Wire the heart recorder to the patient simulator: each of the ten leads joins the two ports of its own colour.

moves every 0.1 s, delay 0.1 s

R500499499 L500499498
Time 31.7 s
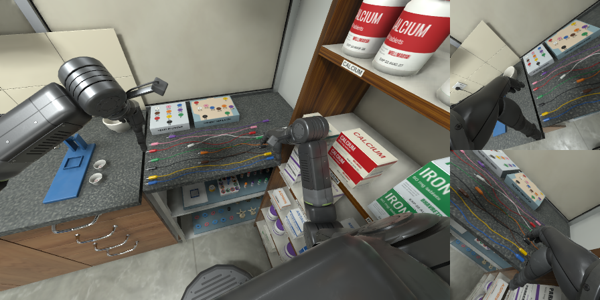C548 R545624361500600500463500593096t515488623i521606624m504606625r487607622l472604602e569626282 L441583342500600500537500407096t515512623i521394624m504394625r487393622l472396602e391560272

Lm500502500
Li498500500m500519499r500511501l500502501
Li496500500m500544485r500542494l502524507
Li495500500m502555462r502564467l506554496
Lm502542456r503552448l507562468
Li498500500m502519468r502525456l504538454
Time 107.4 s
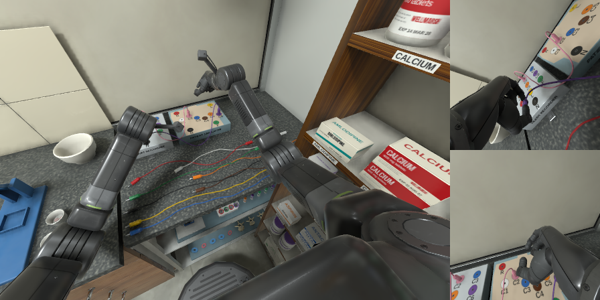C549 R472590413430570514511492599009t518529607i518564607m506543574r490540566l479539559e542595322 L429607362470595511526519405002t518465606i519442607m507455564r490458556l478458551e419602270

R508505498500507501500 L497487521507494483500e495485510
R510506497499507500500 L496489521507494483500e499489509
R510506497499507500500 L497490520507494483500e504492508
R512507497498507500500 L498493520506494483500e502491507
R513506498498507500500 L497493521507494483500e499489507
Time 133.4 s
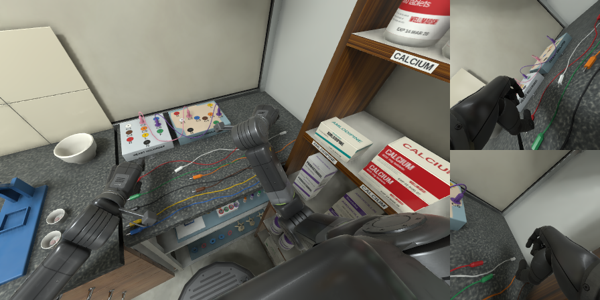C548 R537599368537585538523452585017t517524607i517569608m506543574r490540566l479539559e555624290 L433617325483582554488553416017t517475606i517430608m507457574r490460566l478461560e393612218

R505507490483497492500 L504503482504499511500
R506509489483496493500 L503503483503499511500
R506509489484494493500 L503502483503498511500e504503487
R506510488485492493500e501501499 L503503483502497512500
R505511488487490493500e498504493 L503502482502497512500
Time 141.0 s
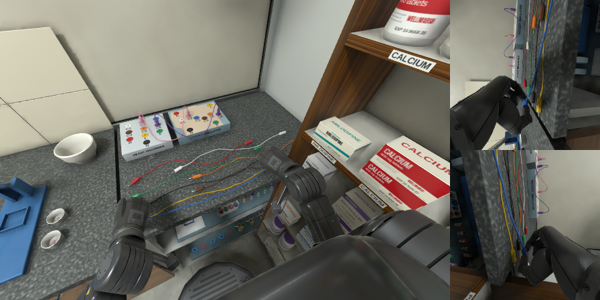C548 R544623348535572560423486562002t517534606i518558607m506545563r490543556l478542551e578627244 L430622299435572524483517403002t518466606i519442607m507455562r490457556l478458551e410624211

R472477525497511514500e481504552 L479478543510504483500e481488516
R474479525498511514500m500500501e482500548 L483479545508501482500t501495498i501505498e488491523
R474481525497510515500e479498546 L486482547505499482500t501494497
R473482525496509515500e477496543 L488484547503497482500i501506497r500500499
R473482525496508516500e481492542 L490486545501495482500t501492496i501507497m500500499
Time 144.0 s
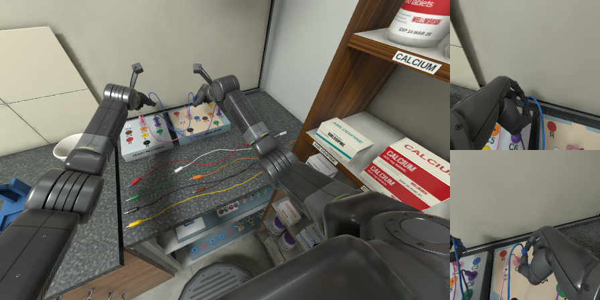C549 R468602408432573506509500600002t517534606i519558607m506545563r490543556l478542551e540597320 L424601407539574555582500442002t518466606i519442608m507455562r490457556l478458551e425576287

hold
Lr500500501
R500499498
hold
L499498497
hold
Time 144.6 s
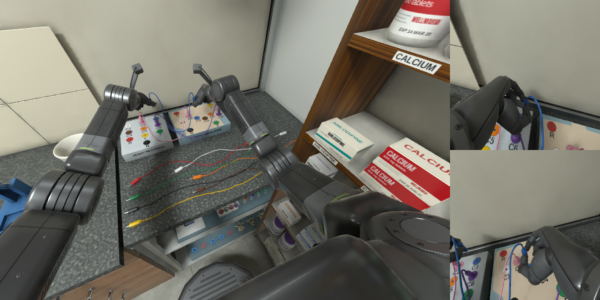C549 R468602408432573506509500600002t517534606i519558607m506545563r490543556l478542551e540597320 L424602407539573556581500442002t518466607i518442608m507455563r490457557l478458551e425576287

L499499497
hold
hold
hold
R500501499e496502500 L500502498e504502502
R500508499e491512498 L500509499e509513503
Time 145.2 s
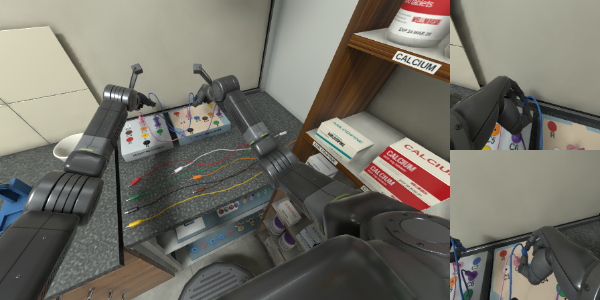C549 R468602408432573506509500600002t517534606i519558607m506545563r490543556l478542551e540597320 L423601407539573556581500442002t518466607i518442608m507455563r490457557l478458551e425577286

R499518499499500500500e487522497 L501518499e512524503
R499523499e486528497 L501523498e512530504
R499520499e487527497 L499520498500500500500e511530503
R500513498e488522498 L500513498e511524504
R500504498e490512498 Le510512503
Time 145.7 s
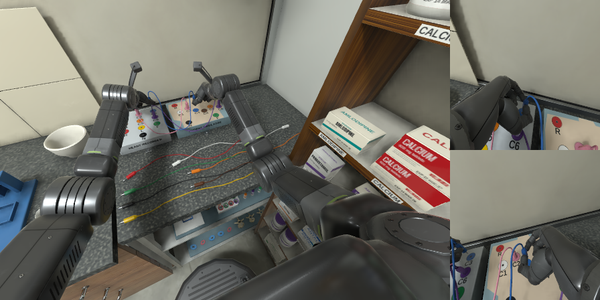C550 R469602406432573506509501600002t517534606i519558607m506545563r490543556l478542551e536598316 L424602405540573555581500442002t518466607i518442608m507455563r490457557l478458551e431579285

R500497499501500500500e494502499 Lt500494498i501505498
L499498498t500495498i501504498
hold
hold
hold
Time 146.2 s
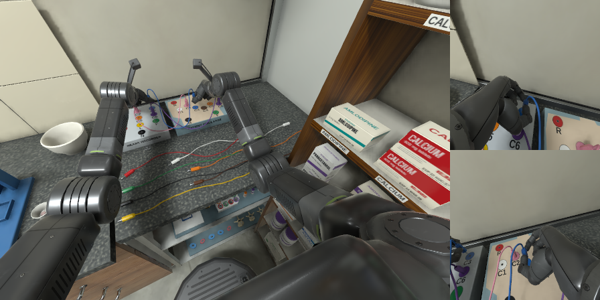C550 R469601406432573506509500600002t517534606i519558607m506545563r490543556l478542551e533600315 L424601405539573555581500442002t518466607i519442608m507455563r490457557l478458551e433581286

R500500498 L500499498500497500500
R500501498501500500500e506501501 L500499498501494501500
R500502498502500501500e509502501 L501499498501490501500e501501500
R500503498503500501500e510503500 L500500498501487502500
R500505498503500501500e509503499 L499499498502484502500e502497501
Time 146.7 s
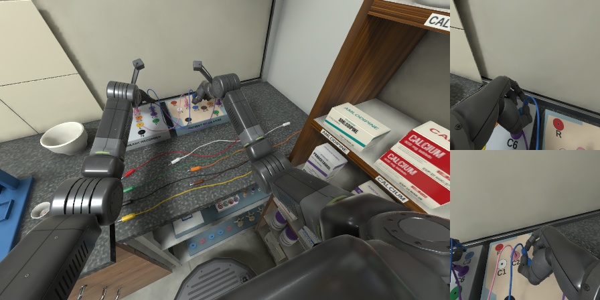C550 R469602406431572507509499600002t517534606i519558607m506545563r490543556l478542551e535600315 L424601404533574559587502450002t518466607i519442608m507455563r490457557l478458551e434582285

R499505498e508502500 L501500498502484502500e503495503
R500505498e507501501 L499500498502486502500
R500503499e507499502 L500502498501489501500e503492504
R500502499e506498502 L500505498501493501500
R500502499e506498503 L499507498
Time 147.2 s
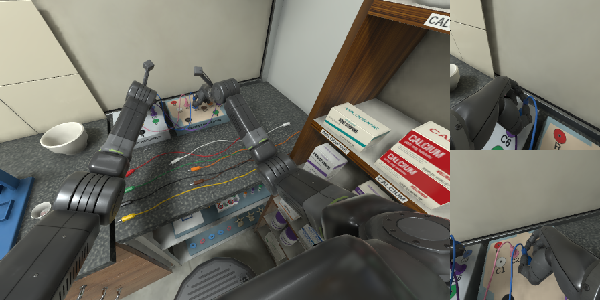C550 R469604406431572509509497599002t517534606i519558607m506545563r490543556l478542551e540602315 L423602405515573567596506473002t518466607i519442608m507455563r490457557l478458551e435580286

R499503499e507498502 L500507498e498497501
R499503499e506499502 L499505499e496496501
R499503499e504499501 L498503499t500494497e496496501
R500503499e502501500 L499505498t500493497i501506497r500500499e498498501
R500502498 Li501507497
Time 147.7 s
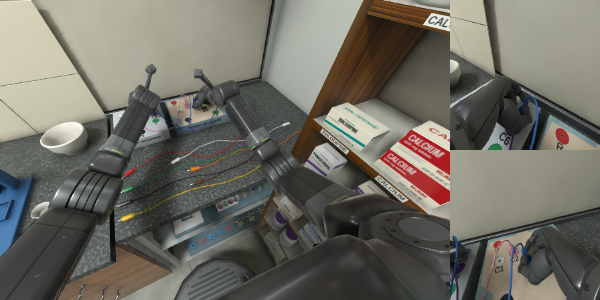C550 R469606406431572509509496599002t518534606i519558607m506545563r490543556l478542551e542601316 L423605405514573567596506474002t518466607i519442608m507455563r490457557l478458551e434579287

Rt500505498i500495499 Lt500491496i501508496
R499501499t500506497i500495498 Lt501490495m500500499
Rt501507497i501494497 Li502509495
Rt501508496i502493496 Lt501489495
Rt501511495i502490495 Lt501487493i502511494
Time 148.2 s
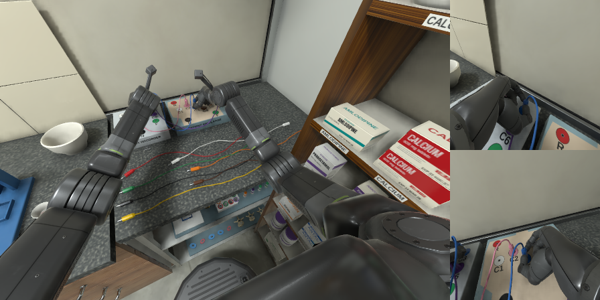C550 R469607406431572509509497599002t518534606i518558607m506545563r490543556l478542551e543601316 L423605405514573567596506474002t518466607i519443608m507455562r490457556l478458551e434579287

Rt501516492i502486492 Lt502483490i503515491m500500501
Rt501517491i502485491 Lt502482489i503516490
R499501499 L499501499e497497500
R499502499t502517490i501485490 L500503499e496497500
R499503500 L499503499m500500499e496498500
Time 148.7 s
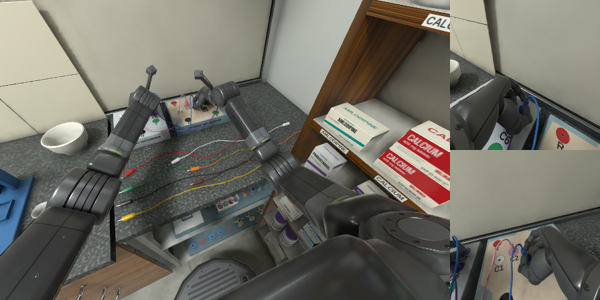C550 R469607406431572509509497599002t517535606i520558608m506545563r490543556l478542551e543601317 L423606405514573567596506474002t518466607i519443608m506455563r490457556l478458551e433579287

R499504499 L499504499e498499500
R499503499 L499504499e498499500
R499503499 L499505498e498499500
Le498500500
hold
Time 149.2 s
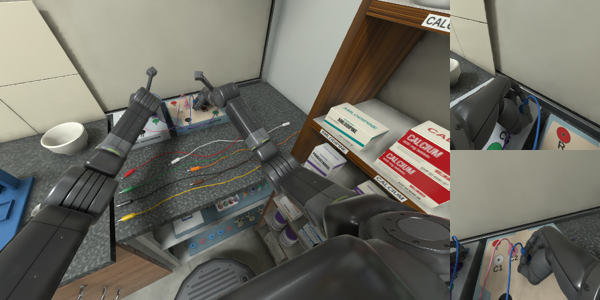C550 R469608406431572509509496599002t518534606i518558607m506545563r490543556l478542551e542602316 L423607405513573567596506474002t518466607i519443608m507455562r490457556l478458551e431578287

hold
hold
R499501498 L499501499
R499500498t501518490i503485491 L500500499
Rt500513493i502489494m500499502r500499502l500499501 Lt501487492i502511493m500501503r500501502l500501501
Rt500503497i501499498m500500506r500499504l501498505 Lt500496497i500501498m500502507r500502506l501501503
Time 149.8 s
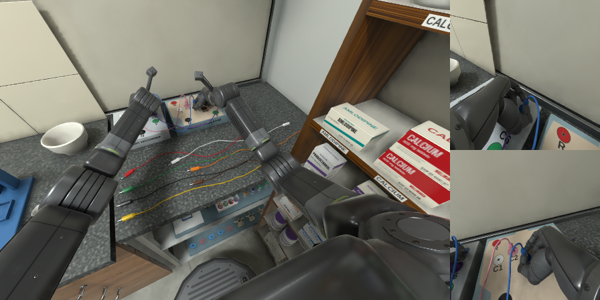C550 R469608406431572509509496599002t518534607i518558607m506545563r490543556l478542551e543602316 L423606405514573567596506474002t518466607i519443608m507455562r490457556l478458551e431578287

Rt499496501i499506500m500497509r500497507 Lt499504501i499494500m500500508r500502505l501503506
Rt499495501i499507500m500499506r500498508l500499504 L499499498t499505501i498493500m500499508r500502507l501502507
Rt499494502i499507501m500500503r500499505 Lt499506502i498493501m500499508r500501505
Rt500497500i500502501m500500502r500500502l500500502 Lt499504499i499497500m499500507
Rt500500499m500500502r500500501 Lt499502499l500500501
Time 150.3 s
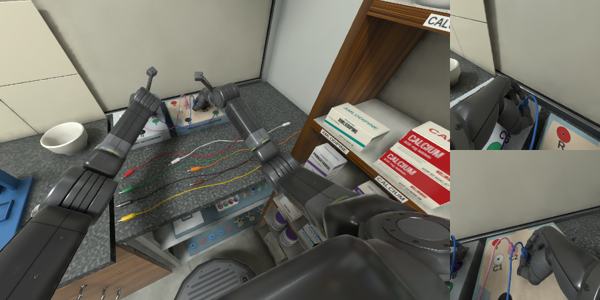C550 R469608406431572509509497600009t517530607i518564607m506543571r490540565l478540556e543602316 L423607404514573567596506474009t518470607i518436608m507456573r490460564l479461558e431578286

R500497499i500499500m500500503r500500501 L499498498i500501500
R499492499498500499500m500501502l500500501 L499494499499499497500m500500501e499491503
R497487499496500498500 L500490500498499494500t500499500e498485505
R496483498e498487509 L501486501499500495500e499485505
R497484498l501499501e501490507 L502486500t500498500e500489503
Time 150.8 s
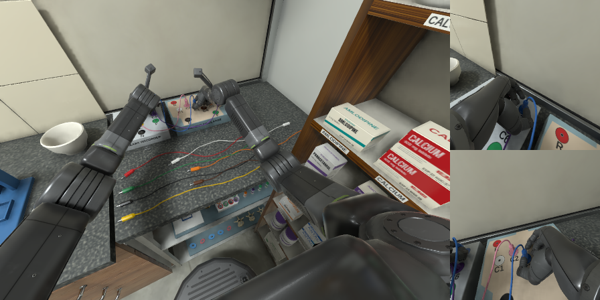C550 R468606406432573507509499600009t517530606i518564608m506543574r490540566l478540558e542600317 L424605405516573566597502475011t517472606i518435608m506457577r490460566l479461559e430575287

R499489498 L501490499m500500499
hold
Lm500500498
Lm500500498
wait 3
R499499498
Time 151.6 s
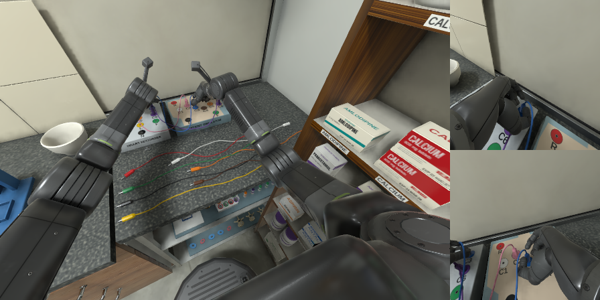C550 R468602405432573506509500600009t517530606i518564608m506544574r490540566l479539559e542598319 L424602405518573566597500474009t517470606i518436608m506457575r490460566l479461559e430573288

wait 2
R499499499
hold
R500499500
R500500501 L500499499
R501501501t500505500i500495500 Lt501495500i501505500
L499499499
Ri501495500 Lt500496500i500505500
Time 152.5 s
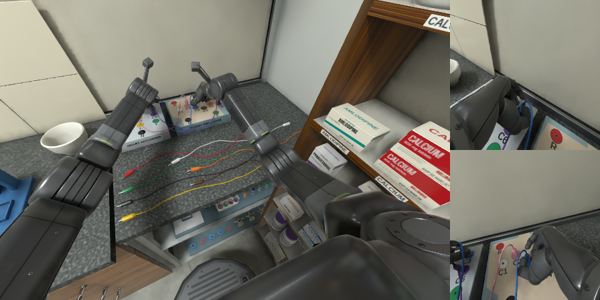C550 R468603406432573506509500600008t517531606i518564608m506544574r490540566l479539559e542597319 L424602405518573566597500474008t517469606i518437608m506457575r490460566l479461559e430573288

Ri501495500 Lt500498500i500505500
Ri501495500 L500498498i501505500
Rt500501500i500495500 Lt500499500i501505500
Rt500502500i500495500 Lt500498500i501505500
Rt500503500i500495500 Lt500497500i500505500
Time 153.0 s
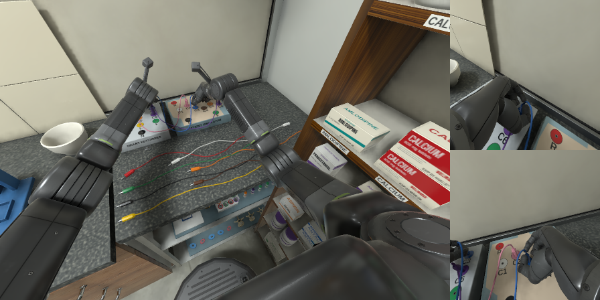C550 R468603406432573506509500600000t517535606i519555608m506544574r490540566l479539559e542597319 L424602405518573566597500474000t518465607i519445608m506457574r490460566l479461559e430573288

Rt501503498i501496497 Lt500497500i500504499
Rt501511494i502490493m500500497r500500497l500500498 Lt500497500i501505498
Rt502517489i504484488 Lt500495500i501505498
Rt502517490i503485490m500500497r500500497l501500497 Lt500498500
Ri502486490m500500497r500500497 Lt500492495i501508494m500500498r500500499l500499499
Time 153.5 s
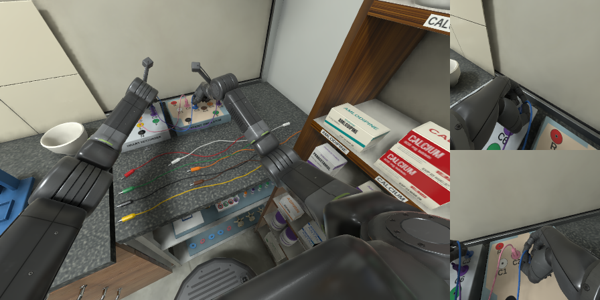C550 R468603406432573506509500600000t518540605i520549606m506544572r490540564l479539558e542597319 L424602405518573566597500474000t518462607i520448609m506457574r490460566l479461559e430573288

Rt502513493i502489493m500500497r500500497l501501498 Lt501487492i502513491m500500497r500500497l501500497
Rt502511495i502491495m500500497r500500497l500500498 Lm500500497l501499497
Rm500500497r500500497l500500498 Lt501488493m500500497r500500497e498495502
R500500499t502512493i502489493m500500497l500500498 L499499499m500500497r500500497l501499498
R500501499t502515491i503487491m500500497r500501497l500501498 L498500498m500500497l500500498
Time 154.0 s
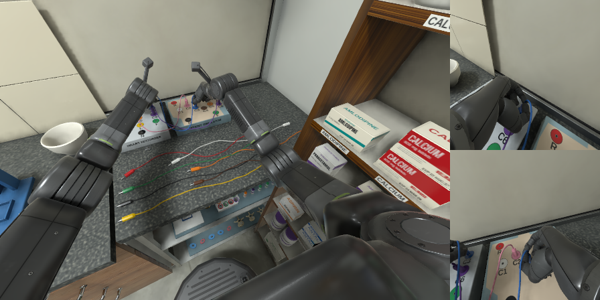C550 R468603406432573506509500600000t518540606i520549607m506544568r490540560l479539554e542597319 L424602405518573566597500474000t518462607i520448608m506457571r490460563l479460556e430572288

R500502499t503517489i504485489m500500497l500501498 L499501498m500500497r500500497l500500498e499497501
R500503498t503520487i504483487 L499502498m500500497l500500498e499496501
R500505498t504522485i505481485m500501498r499501499l500501499 L499504498t501487492i502513491m500500497r500499497l500499498e499497501
R500507499t504524483i505480483 L499507498t502484490i503515489m500500497l500499498e500500501
R501508500t504524482i505479481r500501499l500501499 L499510499t502482488i504517487m500500497e501499502
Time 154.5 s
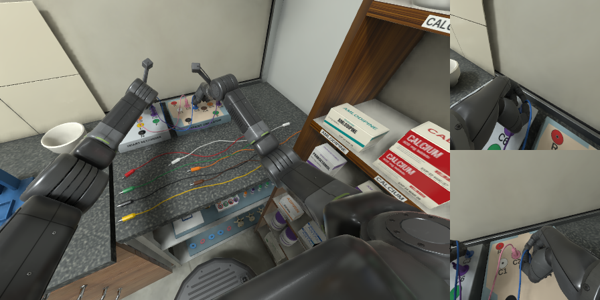C550 R468603406432573507509500600000t518540606i520549607m507544564r490541557l478541552e542598319 L424602406518573566597500474000t518462606i520448608m506457566r490460559l479460553e429571289

R501510501r500502499 L498511499t502481488i504518487m500499498r500499499l500499499
R501511500 L498512499t501483490i503515490
R501511500 L499514499i503516489r499498499
R503507501 Lt501482489e502501500
R504505501 L499512498i504517488m500500501
